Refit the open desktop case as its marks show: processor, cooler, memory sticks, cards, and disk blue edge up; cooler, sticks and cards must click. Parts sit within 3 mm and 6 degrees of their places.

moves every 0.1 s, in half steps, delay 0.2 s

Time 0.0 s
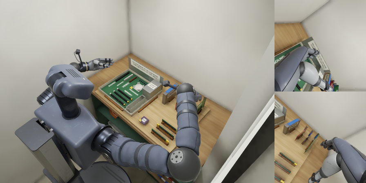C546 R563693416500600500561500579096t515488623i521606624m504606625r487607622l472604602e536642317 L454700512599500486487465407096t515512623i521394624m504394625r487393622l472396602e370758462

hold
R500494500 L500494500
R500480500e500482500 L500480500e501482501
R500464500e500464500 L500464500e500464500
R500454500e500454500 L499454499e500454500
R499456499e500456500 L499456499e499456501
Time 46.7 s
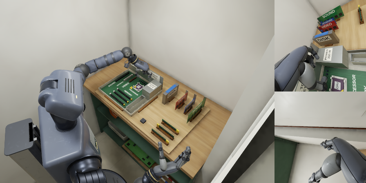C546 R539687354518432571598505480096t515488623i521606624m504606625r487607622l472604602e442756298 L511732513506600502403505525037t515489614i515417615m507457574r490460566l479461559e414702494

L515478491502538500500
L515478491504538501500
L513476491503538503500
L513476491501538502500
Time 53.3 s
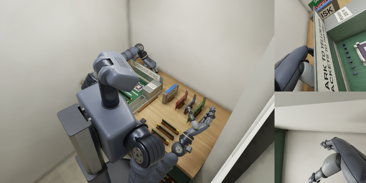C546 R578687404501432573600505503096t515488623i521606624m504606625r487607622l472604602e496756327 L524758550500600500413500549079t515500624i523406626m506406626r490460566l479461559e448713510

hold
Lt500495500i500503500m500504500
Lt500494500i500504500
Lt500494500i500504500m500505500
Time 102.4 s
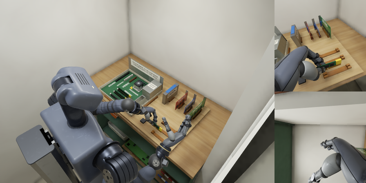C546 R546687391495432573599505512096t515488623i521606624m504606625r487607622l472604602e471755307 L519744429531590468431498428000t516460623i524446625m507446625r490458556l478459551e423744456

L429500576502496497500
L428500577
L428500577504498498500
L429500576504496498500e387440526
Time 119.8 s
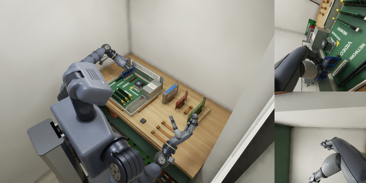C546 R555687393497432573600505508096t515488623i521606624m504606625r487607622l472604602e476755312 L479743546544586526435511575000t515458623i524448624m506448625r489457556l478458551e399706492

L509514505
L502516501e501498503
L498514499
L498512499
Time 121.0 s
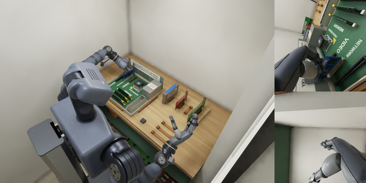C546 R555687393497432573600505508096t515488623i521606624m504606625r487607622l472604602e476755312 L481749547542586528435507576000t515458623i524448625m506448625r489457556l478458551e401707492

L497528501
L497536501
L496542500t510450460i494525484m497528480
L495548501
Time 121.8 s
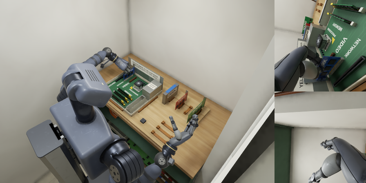C546 R554687391497431573600505508096t515488623i521606624m504606625r487607622l472604602e476755312 L481750547544585530435508575000t513457623i523447624m506448625r489457556l478458551e401708492

hold
L496540502
L497522501t508460474i496520490m498522486
L500514500t502485494i499507497m499508496
L500508500497500505500t499501500i500499500m500499500
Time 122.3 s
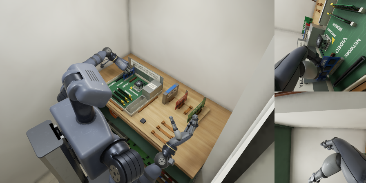C546 R555687392497431573600505508096t515488623i521606624m504606625r487607622l472604602e476755312 L481750547543586529435507576000t514457623i523447624m506448625r489457556l478458551e401708492

L498506499t499502500i500498500m500498500
L499504502t500503499i500497499m500497499
L499502502t500503499i500497499m500497499
Lt501508500i500492500m500494499r500502504l501502502
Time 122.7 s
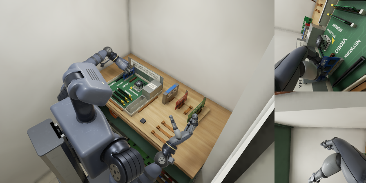C546 R555687393497432573600505508096t515488623i521606624m504606625r487607622l472604602e477755312 L480750547541587528435507575001t513460623i523444624m506445626r489457556l478458551e401708492

Lt501506501i500492501m501495500r500501504l500501503
Lt502504502i500496502r500502507l501502506
L500496500i501501501m500499501
L500480500i501503501r500500504l500500503
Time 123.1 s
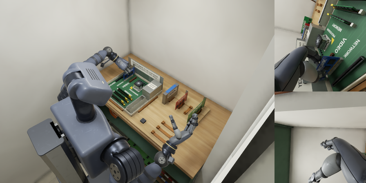C546 R554687393497432573600505508096t515488623i521606624m504606625r487607622l472604602e477755312 L480750547541587528435507575014t514467624i523436625m506439625r490459560l478460554e401708492

L500460500i500503500r500500502l500500502
L500450500r500500502
L502448497t500503500i500497500m500497500
L514446487r500500502l501500501
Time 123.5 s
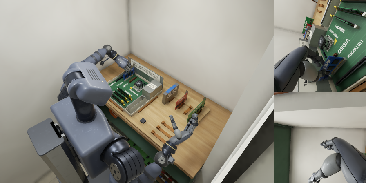C546 R555687393497432573600505508096t515488623i521606624m504606625r487607622l472604602e476755312 L480743547541587528435507575012t515467625i524439626m506439626r490459564l478461558e400705493

L531446474t500503500i500497500
L558464455502498501500e502492504
L577488438
L586500432500498500500
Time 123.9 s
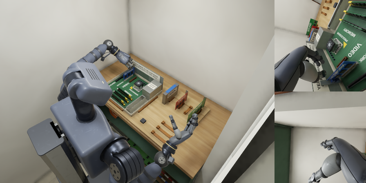C546 R554687393497432573600505508096t515488623i521606624m504606625r487607622l472604602e477755312 L487733542540587529434506575019t515470625i524436626m506436626r490459566l479461559e400703494

L588502431
L588502431501498498500
L587502430
L586500432502498501500
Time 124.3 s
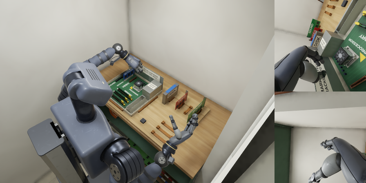C546 R555687393497432573600505508096t515488623i521606624m504606625r487607622l472604602e477755312 L506733527540587529433506574019t515470625i524436626m506436626r490459566l479461559e407706494

L586500432
L587500433501498498500e558510499
L587502430501498498500
L586500432500498500500
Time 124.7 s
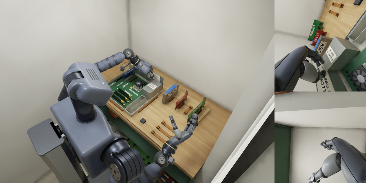C546 R555687393497432573600505508096t515488623i521606624m504606625r487607622l472604602e477755312 L524733513539587531432505573019t515470625i524436626m506436626r490459566l479461559e419710494

L587502430500498500500
L586502432
L587502430503498499500
L586500432503496499500
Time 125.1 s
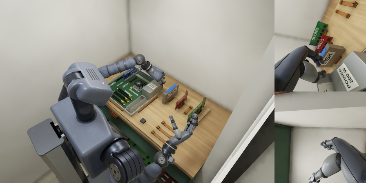C546 R555687393497432573600505508096t515488623i521606624m504606625r487607622l472604602e477755312 L543734498538587531431504572019t515470625i524436626m506436626r490459566l479461559e435712491

L586502432
L586502432500498500500
L583506432
L569510445
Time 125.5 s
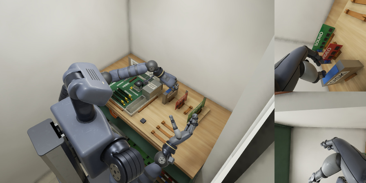C546 R555687393497432573600505508096t515488623i521606624m504606625r487607622l472604602e477755312 L562734483537587533429504571019t515470625i524436626m506436626r490459566l479461559e452712485

L548516461
L524512482
hold
hold
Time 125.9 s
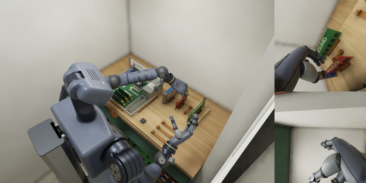C546 R555687393497432573600505508096t515488623i521606624m504606625r487607622l472604602e477755312 L573737474537587533429503571019t515470625i524436626m506436626r490459566l479461559e463712479

hold
L507516508
L512534516500498500500
L511538513
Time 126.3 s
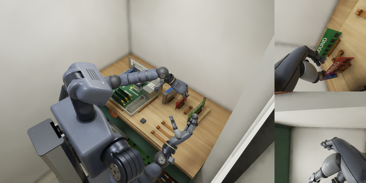C546 R555687393497432573600505508096t515488623i521606624m504606625r487607622l472604602e477755312 L573738475538587533429504571019t515470625i524436626m506436626r490459566l479461559e463712479

L506532506
L502528501
L500526500
L499516502
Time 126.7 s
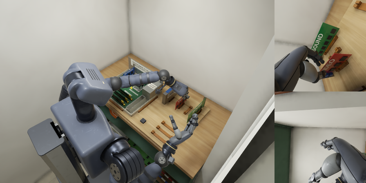C546 R555687393497432573600505508096t515488623i521606624m504606625r487607622l472604602e477755312 L575745477537587533429504570019t515470625i524436626m506436626r490459566l479461559e464715477

hold
hold
Lt500495500i500505500m500505500
Lt500494500i500506500
Lt500494500i500506500m500506500
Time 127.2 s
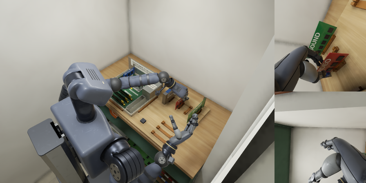C546 R555687393497432573600505508096t515488623i521606624m504606625r487607622l472604602e477755312 L575747477537587534429504570019t515470625i524436626m506436626r490459566l479461559e463715477

L500500500t500495500i500506500m500506500
Lt500495500i500506500m500506500
Lt500495500i500506500m500506500
Lt500495499i500503499m500501499
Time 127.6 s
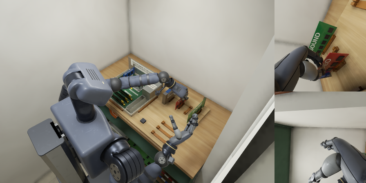C546 R555687393497432573600505508096t515488623i521606624m504606625r487607622l472604602e477755312 L575747477537587534429504570004t515463625i524444626m506443626r490459566l479461559e463715477

Lt501489496i498507497m500506497r500500499
Lt505468483i496517492m499516490r500500497l500500498
Lt508453466i493527485m498525483
Lt510451460i491529482m498527480r500500497l501500497
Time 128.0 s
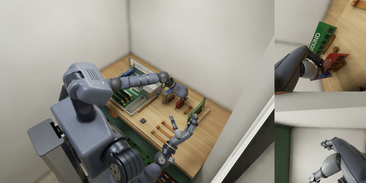C546 R555687393497432573600505508096t515488623i521606624m504606625r487607622l472604602e477755312 L575747477537587534429504570000t515459624i524446626m506446625r490459566l479461559e464715477

L498496499t509450460i489528483r500500497
L497478498t509451461i491529482m498527481l501499498
L495454497r500500497l501499498
L487426490t510452461i492530482l500500498e494468522
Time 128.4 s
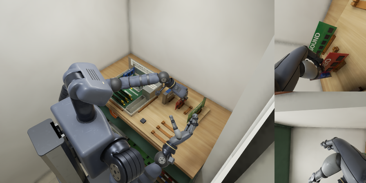C546 R555687393497432573600505508096t515488623i521606624m504606625r487607622l472604602e477755312 L575747477537587533429504570000t515457623i524447625m506447625r490459562l479461556e463715477

L477408484r500499497l500500498
L464400486
L452408495498502499500t509452462r500499497l500499498
L431436516496504495500
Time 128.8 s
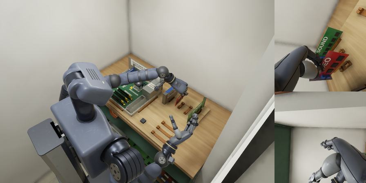C546 R555687393497432573600505508096t515488623i521606624m504606625r487607622l472604602e476755312 L571731475537586534429504570000t515456623i524447626m506447625r490459559l479460554e461708482

L410466536492504493500
L399490551492504493500i492531481r500499499l500499499
L398498557492506493500
L402502559492506493500
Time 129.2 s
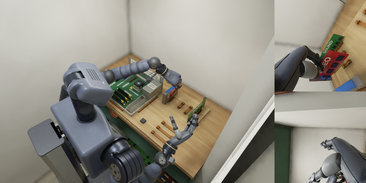C546 R555687393497432573600505508096t515488623i521606624m504606625r487607622l472604602e476755312 L555719479541586530430509571000t515456623i524447626m506447625r490458557l478459552e445709490

L405502561494504494500
L408502567495502497500
L412502572497502498500
L415502576
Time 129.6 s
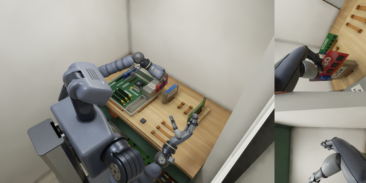C546 R555687393497432573600505508096t515488623i521606624m504606625r487607622l472604602e476755312 L535719492547585525433515573000t515456623i524447626m506447625r490458556l478458551e423710493

L418500578
L422498580
L422500580
L422500580
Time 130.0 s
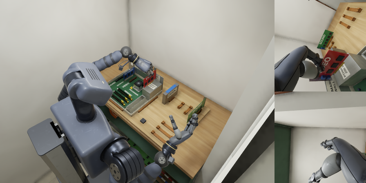C546 R555687393497432573600505508096t515488623i521606624m504606625r487607622l472604602e476755312 L517719508548585523434517573000t515456623i524447626m506447625r490458556l478458551e409707494

L424500581500500500500t509453463r500499499e461476500
L425502579
L426508577
L442526564
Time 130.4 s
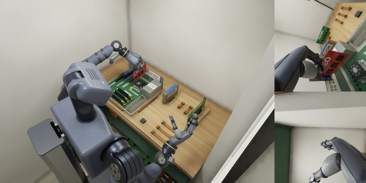C546 R555687393497432573600505508096t515488623i521606624m504606625r487607622l472604602e476755312 L500719525548585523434517574000t515456623i524447626m506447625r490457556l478458551e400703494

L460546549
L480562530
L493568519
L500564512
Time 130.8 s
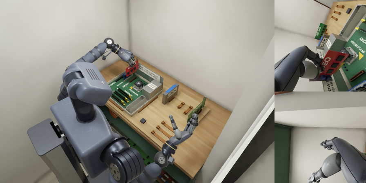C546 R555687393497432573600505508096t515488623i521606624m504606625r487607622l472604602e476755312 L489726538548585523434517574000t515456623i524447626m506447625r490457556l478458551e398704493

L500554507
L501530503
L500510500
hold
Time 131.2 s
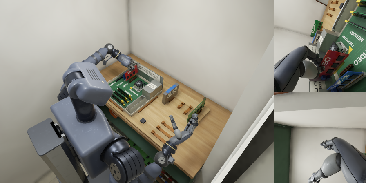C546 R555687393497432573600505508096t515488623i521606624m504606625r487607622l472604602e476755312 L488739540548585523434517573000t515456623i524447626m506447625r490457556l478458551e400708491

hold
hold
hold
L504504505500506504500
L508510509502510508500
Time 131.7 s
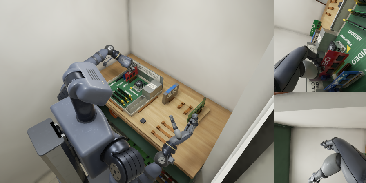C546 R555687393497432573600505508096t515488623i521606624m504606625r487607622l472604602e476755312 L488739540548585523434517573000t515456623i524447626m506447625r490457556l478458551e400708491

L509514508
L503514502501502503500t508453464i491532480
L499514497
L499514497
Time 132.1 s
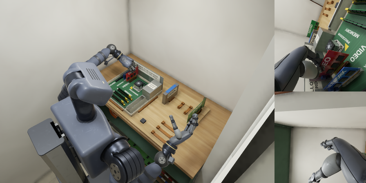C546 R555687393497432573600505508096t515488623i521606624m504606625r487607622l472604602e476755312 L490742542545586522437514577000t515456623i524447626m506447625r490457556l478458551e405709493

L500510500
hold
hold
hold
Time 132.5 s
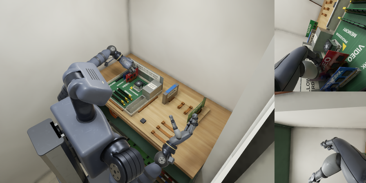C546 R555687393497432573600505508096t515488623i521606624m504606625r487607622l472604602e476755312 L490744542545587522437514577000t515457623i524447626m506447625r490457556l478458551e406709492

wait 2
L498508499
L498516499
L498520499
L497528501
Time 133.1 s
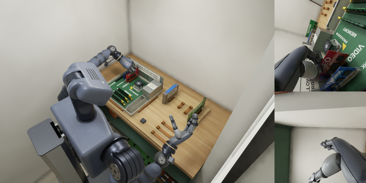C546 R555687393497432573600505508096t515488623i521606624m504606625r487607622l472604602e476755312 L489745542545586522437514577000t515456623i524447626m506447625r490457556l478458551e406710492

L496538502501502503500
L496546502t510452461i492529482
L496552502
L498560503
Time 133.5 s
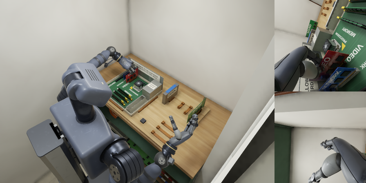C546 R554687392497431573600505508096t515488623i521606624m504606625r487607622l472604602e476755312 L489745541547585523438514577000t514456623i524447626m506447625r490457556l478458551e405710492

L496560502
hold
hold
L499538502e502500501
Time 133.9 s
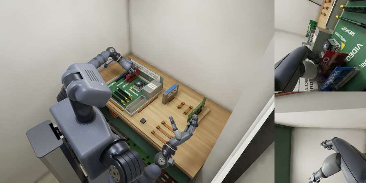C546 R554687391497431572600505508096t515488623i521606624m504606625r487607622l472604602e476755312 L489746541548584524438514577000t513456622i523446626m506446625r490457556l478458551e406711492

L502520501t508461475i494523488m498522487
L502512501t502485494i498508497m500508496
L502506501t499501500i500499500m500499500
L500504500t499502500i499498500m499498500
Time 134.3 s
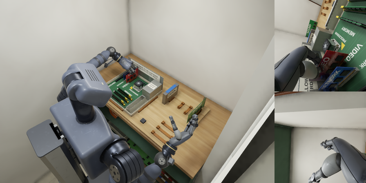C546 R554687392497431573600505508096t515488623i521606624m504606625r487607622l472604602e476755312 L489745542546586523438514577000t514456623i524446626m506446625r490457556l478458551e405710492

L502502501t499503499i500497499m499497499
Lt500503499i499497499m500497499
Lt501509500i500494499m500493499r500502504l501502502
Lt502508501m500496500l501503503
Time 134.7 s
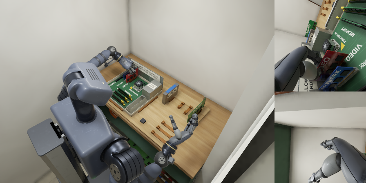C546 R555687393497432573600505508096t515488623i521606624m504606625r487607622l472604602e477755312 L489746542545586522438513577001t513459623i524443625m506443625r490457556l478458551e406709492

Lt502505502i500498501m500498501r500502507l500502505
L500496500i500501501r500500504l500501503
L500482500r500500503l500500502
L498464499r500500502l501500502
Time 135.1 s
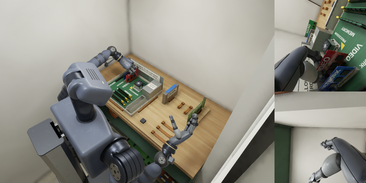C546 R555687393497432573600505508096t515488623i521606624m504606625r487607622l472604602e476755312 L489746542545586522438513577014t515467624i523438626m506439625r490459561l478461555e406709492

L498456499
L505454496t500504500i500497500m500497500r500500502
L522460482r500500502l500500502
L541468466500498500500t500503500
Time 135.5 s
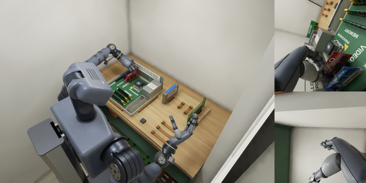C546 R555687393497432573600505508096t515488623i521606624m504606625r487607622l472604602e476755312 L489738542545586522438513577012t515467624i523440626m506439626r490459564l479461557e405707493

L562482448502498501500r500501501
L574494436502498501500l500500501e516508500
L581500431502498501500
L581502431
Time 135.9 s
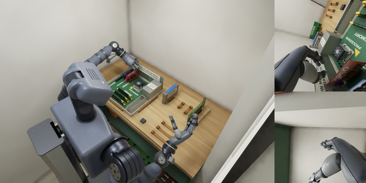C546 R554687393497432573600505508096t515488623i521606624m504606625r487607622l472604602e476755312 L499733533544587523437512577019t515470624i523437626m506436626r490460566l479461559e407707494

L581502431500498500500
L578502432502496501500
L578502432
L581502431
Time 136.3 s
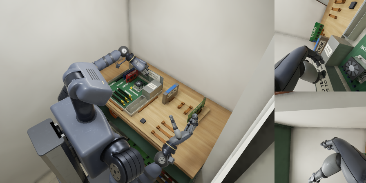C546 R555687393497432573600505508096t515488623i521606624m504606625r487607622l472604602e476755312 L517733519543587525435511575019t515470624i523437626m506436626r490460566l479461560e416711493

L581500431502498501500
L579502430
L578500432503498499500e563504490
L580502433503496499500e565502487
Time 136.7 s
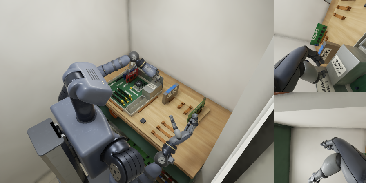C546 R555687393497432573600505508096t515488623i521606624m504606625r487607622l472604602e476755312 L534733504542587527434509574019t515470624i523437626m506436626r490460566l479461560e429713491

L580500433
L579502430500498500500
L579502430502498501500
L581502431502498501500
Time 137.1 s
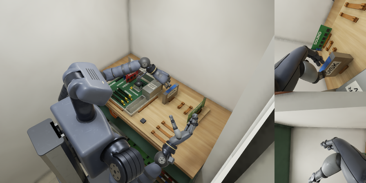C546 R555687393497432573600505508096t515488623i521606624m504606625r487607622l472604602e476755312 L551734490541587528432508573019t515470624i523437626m506436626r490460566l479461560e444714488

L580500433502498501500
L578500432502498501500
L578500432503498499500
L579502430503496499500
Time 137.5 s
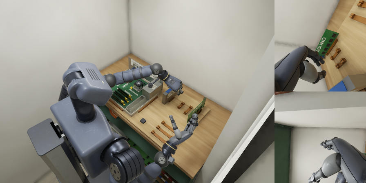C546 R555687393498432573600505508096t515488623i521606624m504606625r487607622l472604602e476755312 L569734475539587530431506572019t515470624i523437626m506436626r490460566l479461560e461712480

L580500433
L576500436502498501500
L561500445
L545500459
